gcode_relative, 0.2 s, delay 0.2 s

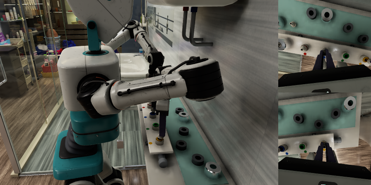R 309 -132 105, 1 -1 -100, -42 -91 0, 11. L 352 98 106, 1 0 -100, 16 -99 0, 11. Base. Camera 40 -802 614, 22 88 -41, 97 -25 -1

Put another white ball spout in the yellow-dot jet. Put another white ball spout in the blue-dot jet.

T1 G91 G1 X0.0 Y0.0 Z0.0 A0.0 B0.0 C0.0 S8.4
T2 G91 G1 X0.0 Y0.0 Z0.0 A0.0 B0.0 C0.0 S8.6
